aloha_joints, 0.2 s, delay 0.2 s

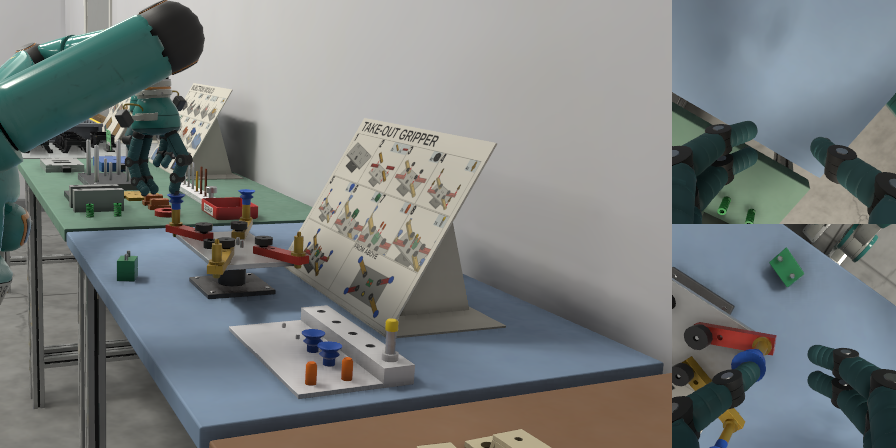R joints 146 31 -82 96 115 -90 -39, 388 83 994, 8 -6 -99, -69 72 -10, 37, tips 0 -28 144, 12 27 147, -12 26 147. L joints 134 104 -81 121 -64 101 -94, 391 334 1005, 0 0 -100, -78 -63 0, 41, tips 0 30 145, 12 -29 146, -12 -29 146. Torso joints 367. Base. Camera 250 -1367 1217, 29 94 -19, 96 -29 5
[2.336, 1.823, -1.418, 2.105, -1.124, 1.757, -1.640, 0.33, 0.000, 0.030, 0.145, 0.012, -0.029, 0.146, -0.012, -0.029, 0.146, 2.548, 0.546, -1.427, 1.676, 2.002, -1.570, -0.676, 0.29, 0.000, -0.028, 0.144, 0.012, 0.027, 0.147, -0.012, 0.026, 0.147, 0.367, 0.000, 0.000, 0.000]

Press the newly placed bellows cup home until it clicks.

[2.338, 1.822, -1.417, 2.103, -1.123, 1.760, -1.639, 0.33, 0.000, 0.029, 0.146, 0.012, -0.029, 0.146, -0.012, -0.028, 0.147, 2.540, 0.557, -1.416, 1.672, 2.015, -1.575, -0.688, 0.30, 0.000, -0.029, 0.147, 0.012, 0.027, 0.147, -0.012, 0.026, 0.146, 0.366, 0.000, 0.000, 0.000]
